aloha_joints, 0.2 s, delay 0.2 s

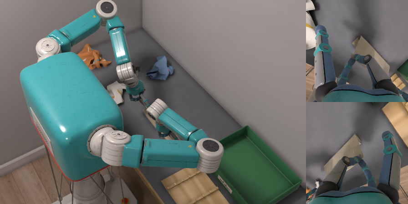R joints 72 52 -79 135 -124 86 99, 362 -160 122, 32 2 -95, -95 -1 -32, 0, tips 0 2 120, 75 0 122, 0 14 121, -76 0 122. L joints 95 36 -98 126 -115 73 115, 365 80 125, 32 -1 -95, 95 0 32, 0, tips 0 -2 121, 85 0 117, 0 -14 121, -75 0 122. Torso joints 431. Base. Camera -270 -937 1484, 37 53 -76, 83 -55 2
[1.663, 0.634, -1.705, 2.197, -2.014, 1.269, 2.012, 0.00, 0.000, -0.002, 0.121, 0.085, 0.000, 0.117, 0.000, -0.014, 0.121, -0.075, 0.000, 0.122, 1.251, 0.911, -1.384, 2.365, -2.156, 1.495, 1.732, 0.00, 0.000, 0.002, 0.120, 0.075, 0.000, 0.122, 0.000, 0.014, 0.121, -0.076, 0.000, 0.122, 0.431, 0.000, 0.000, 0.000]

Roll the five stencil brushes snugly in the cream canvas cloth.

[1.665, 0.634, -1.703, 2.201, -2.012, 1.272, 2.015, 0.00, 0.000, -0.015, 0.111, 0.085, 0.000, 0.118, 0.000, 0.006, 0.109, -0.076, 0.000, 0.122, 1.253, 0.913, -1.382, 2.369, -2.152, 1.498, 1.732, 0.00, 0.000, 0.014, 0.112, 0.075, 0.000, 0.121, 0.000, -0.004, 0.110, -0.076, 0.000, 0.121, 0.431, 0.000, 0.000, 0.000]
